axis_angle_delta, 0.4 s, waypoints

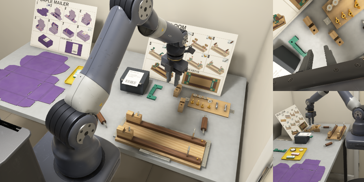R 570 -163 116, 5 -2 -100, -39 -92 0, 32. Base. Camera -317 -341 789, 72 28 -64, 38 -92 2

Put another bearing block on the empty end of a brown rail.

position: 4.7 -1.9 -3.8; rotation: 0.04 0.14 0.99 17.9
base: 0.1 0.0 0.0
